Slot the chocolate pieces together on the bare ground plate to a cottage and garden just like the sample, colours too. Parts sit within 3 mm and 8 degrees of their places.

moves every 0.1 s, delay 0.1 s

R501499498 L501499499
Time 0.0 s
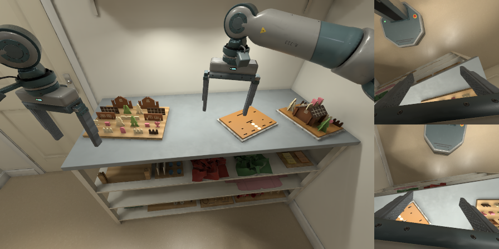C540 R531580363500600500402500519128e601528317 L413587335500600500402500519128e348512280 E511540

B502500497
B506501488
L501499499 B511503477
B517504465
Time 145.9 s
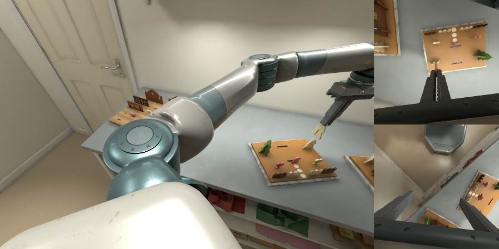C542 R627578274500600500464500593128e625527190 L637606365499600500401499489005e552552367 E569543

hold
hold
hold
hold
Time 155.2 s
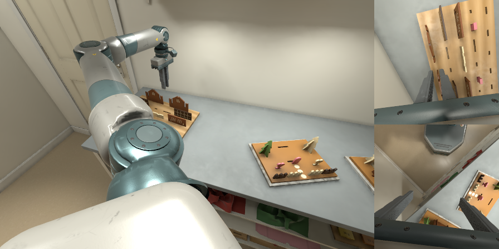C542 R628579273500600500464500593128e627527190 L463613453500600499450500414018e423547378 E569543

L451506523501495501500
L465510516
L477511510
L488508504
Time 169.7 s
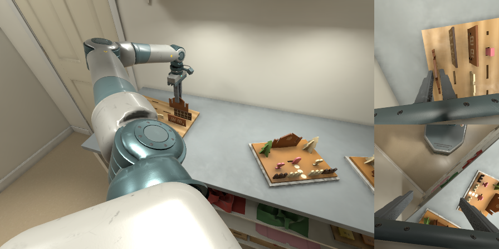C542 R628579273500600500464500593128e627527189 L485630443500600500455500411018e428545381 E569543

hold
hold
L500495499
L500488499e500503500
L501477498e498503499
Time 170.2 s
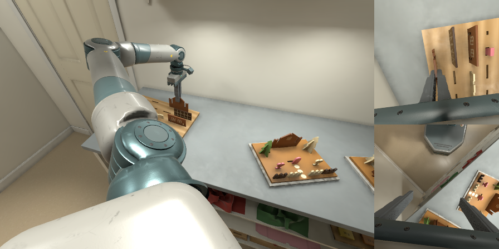C542 R628579273500600500464500593128e627527189 L485630443500600500455500411005e428545381 E569543

L503464496
L512457488500499500500
L526455478500498500500
L540461469500496500500
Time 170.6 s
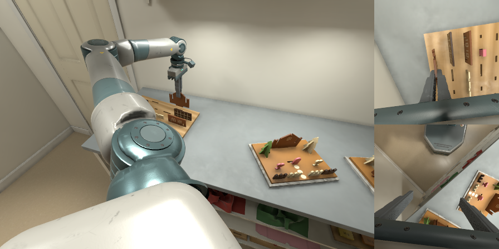C542 R628579273500600500464500593128e627527189 L487620441500600500456500410005e427546380 E569543

L550469462500495500500
L555478458500495500500
L557485456500494500500
L557488455500494500500
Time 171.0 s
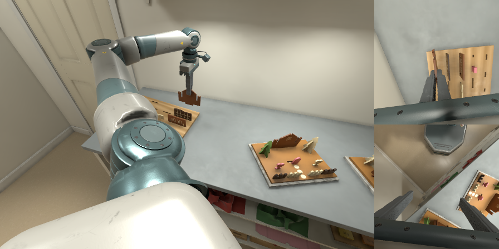C542 R628579273500600500464500593128e627527189 L503610430500600501461501408005e431546382 E569543

L558490455499493499500
L558490455499492499500
L558491455499492499500
L558491455500492500500
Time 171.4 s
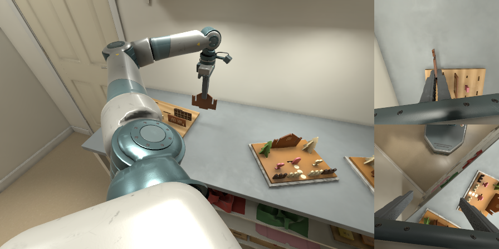C542 R628579273500600500464500593128e627527190 L522607416500600501468500405005e440549387 E569543

L558491455500492500500
L558490455500491500500
L558490455500491499500
L558490455500491499500
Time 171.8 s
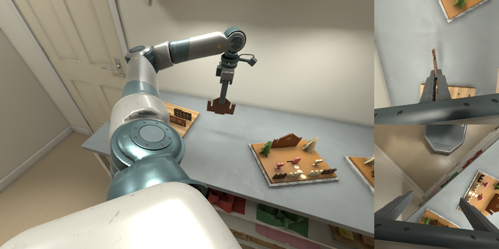C542 R628579273500600500464500593128e627527189 L541605401500600501478500403005e456554392 E569543

L558491455500491500500e565510507
L558491455500491500500
L558490455500491500500
L558490455500491500500e568502497
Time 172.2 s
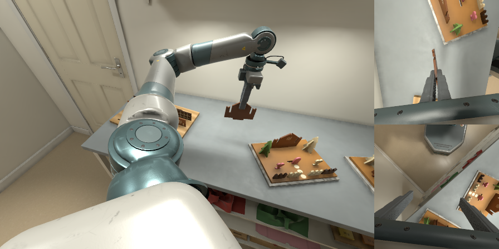C542 R628579274500600500464500593128e626527190 L561602387500600500488500401005e477557395 E569543

L558491455500492499500e566491494
L558491455500492499500e565485491
Re500502503 L558491455500492499500e563480488
L557495455500492499500e563481484
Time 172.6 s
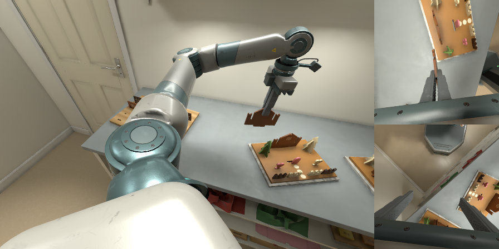C542 R628579274500600500464500593128e626527190 L580600373500600500498500400005e498556393 E569543

L557499455500493500500e562486481
L557507456500494499500e562497478
L555516457500495499500e560504475
L550529461500495499500e554513476
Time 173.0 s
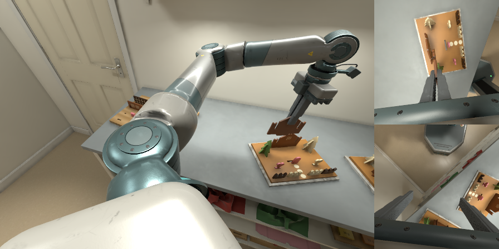C542 R628579274500600500464500593128e626527190 L599600359499600500505500400005e518551388 E569543

L542542467
L531549475500497499500
L519550483
L510544491
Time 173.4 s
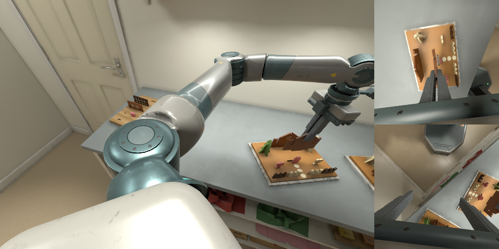C542 R627578274500600500464500593128e626527190 L612613349499600500510500400005e533555381 E569543

L503534495
L500521498
hold
L499503499
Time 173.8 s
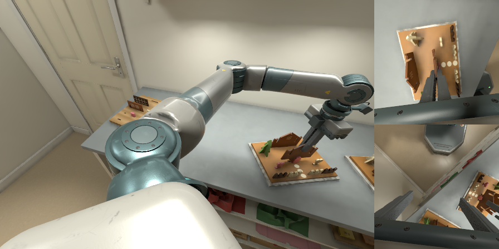C542 R627578274500600500464500593128e626526190 L614624348500600500510500401005e535562379 E569543

hold
hold
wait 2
L499500499
L499502499
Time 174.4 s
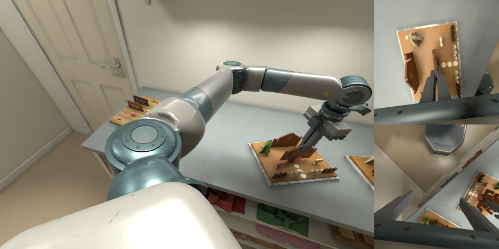C542 R627578274500600500464500593128e626527190 L614625348500600500510500401005e535562379 E569543

L499504499
L499505499
L499505499
L499505499
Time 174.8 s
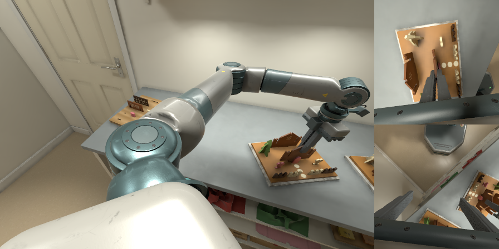C542 R627578274500600500464500593128e626527190 L614626348500600500510500401005e535563380 E569543

L499505499
L500504499
L500503499
L500502499
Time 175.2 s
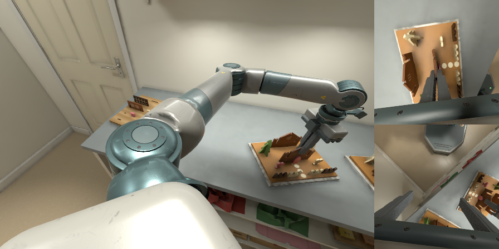C542 R627578274500600500464500593128e626527190 L614628348500600500510500401005e535564379 E569543

hold
hold
L499499499500500500513
L499500499
hold
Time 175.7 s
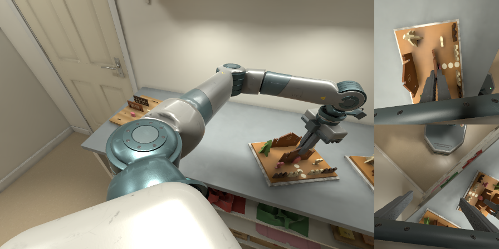C542 R627578274500600500464500593128e626527190 L614629348500600500510500401013e535564379 E569543

L499499499
hold
L499492499
L499482499
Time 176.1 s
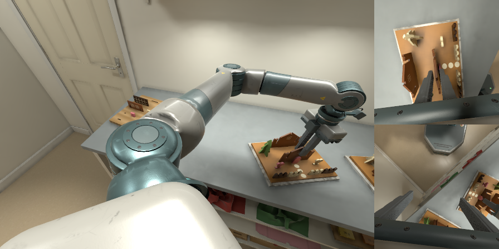C542 R627578274500600500464500593128e626527190 L614629348500600500510500401018e535565379 E569543

L496469500
L490459503500498500500
L476461510500495500500
L459472518500491500500
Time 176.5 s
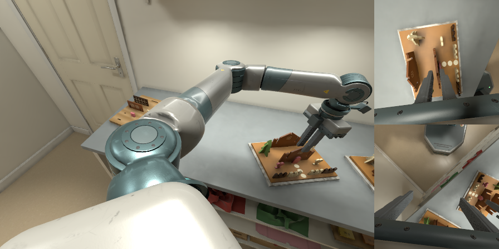C542 R627578274500600500464500593128e626527190 L613622349500600500511500401018e534561380 E569543

L445485525500487500500
L437494529500484500500
L435499530500482500500
L434501529500480501500e435497520
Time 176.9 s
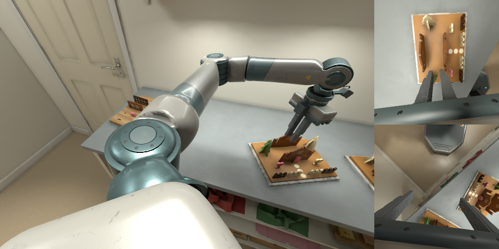C542 R627578274500600500464500593128e626527190 L598615356501600500523500403018e519558388 E569543

L435502529500479501500
L435502529500477501500
L436502529500477501500
L437502528500476501500
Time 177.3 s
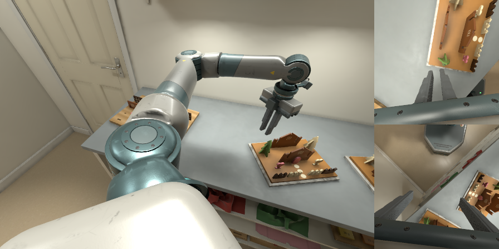C542 R628578274500600500464500593128e626527190 L577616366501600500545500411018e497558394 E569543

L438502527500476501500
L439501527500475501500
L441501526500475500500
L443501526500475500500
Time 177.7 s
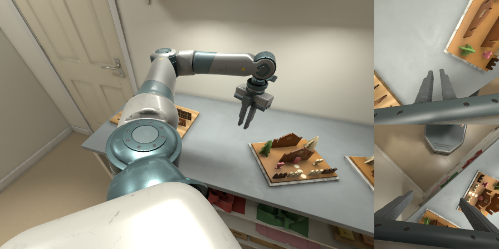C542 R628578274500600500464500593128e626527190 L557617376500600500568500427018e474556395 E569543

L444501525500476500500
L445501525500476501500
L446501524500476501500
L446501524500475500500
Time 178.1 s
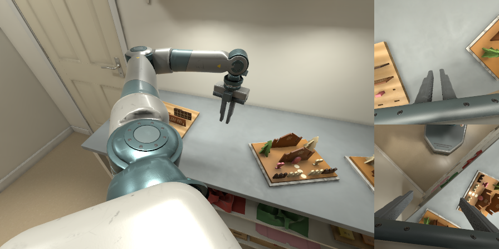C542 R628578274500600500464500593128e627527190 L539618384501600500586499448018e454554392 E569543

L447501524500475500500
L447501524500475500500
L447501524500476501500e457493480
L447501524500476501500
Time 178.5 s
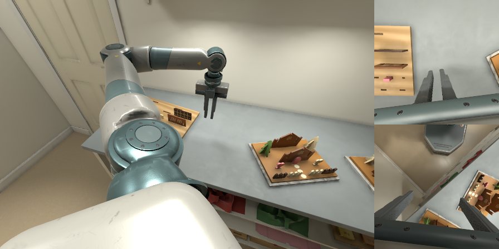C542 R628578274500600500464500593128e627527190 L521619393501600500597499474018e436550385 E569543

L447501523500476500500
L446502523500475500500
L446501524501475500500
L446501524501475501500
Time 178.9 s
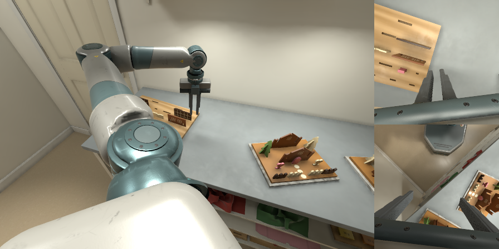C542 R628579274500600500464500593128e627527190 L504620401501600499600499502018e422548377 E569543

L445501525501476501500e472496478
L445501525500476500500
L444501526500476500500
L442501526500475500500
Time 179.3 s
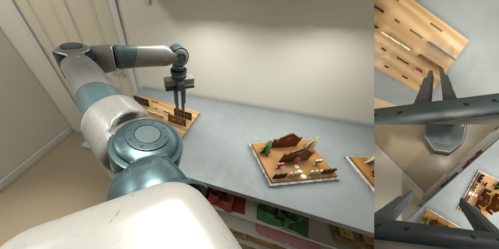C542 R628579274500600500464500593128e627527190 L487620409500600500596500529018e411546369 E569543

L440501527501475501500e480498481
L439502528501475501500
L438502529501476500500
L436502529500477500500
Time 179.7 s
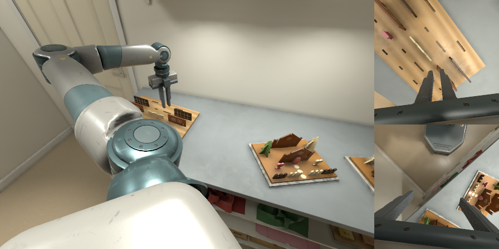C542 R628579274500600500464500593128e627527190 L468622419500600500583500555018e404545362 E569543

L435501529500477500500e491500490
L435501529501478501500e493502492
L435502529501480501500e496505496
L435503530501481501500
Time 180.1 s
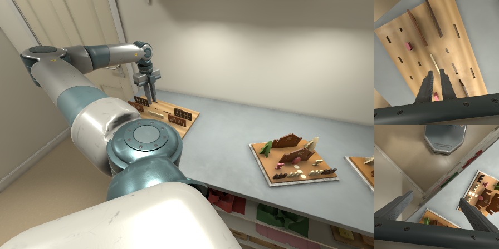C542 R628579274500600500464500593128e627527190 L447623429501600499566500575018e400544358 E569543

L438505528501484501500
L444508525501486501500
L456511520501490501500
L469513514501493500500
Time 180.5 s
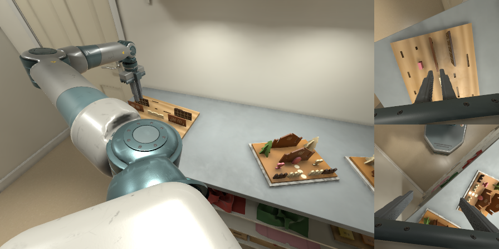C542 R628579274500600500464500593128e627527190 L427624438500600500550500587018e400546358 E569543

L482512508
hold
hold
hold
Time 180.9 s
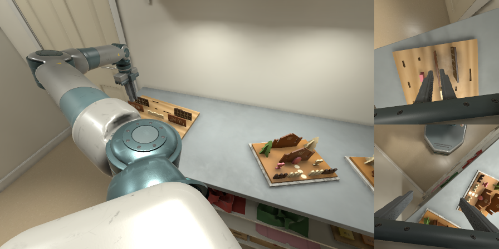C542 R629579274500600500464500593128e627527190 L419628442501600500545500589018e401547359 E569543

L499499499
hold
L499501499
L501507500500499500500
L501515500499499500500e505509505
